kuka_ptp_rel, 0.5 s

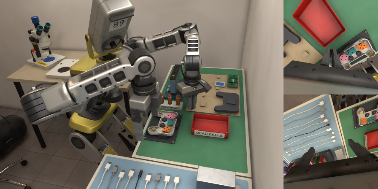R joints 158 60 -131 105 -56 103 -143, 354 -317 248, 0 0 -100, 0 100 0, 110. L joints 106 17 -97 96 -75 86 30, 410 16 90, 0 0 -100, -73 -68 0, 9. Torso joints 279. Base. Camera 607 -848 738, -37 75 -54, 92 39 -9

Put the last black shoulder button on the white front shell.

R: PTP_REL {A1 0.03, A2 -0.04, A3 0.03, A4 -0.09, A5 0.05, A6 0.07, A7 -0.03}
L: PTP_REL {A1 -3.06, A2 -15.12, A3 2.02, A4 -5.30, A5 -1.85, A6 -0.62, A7 -20.69}
L: GRIP(7.5)
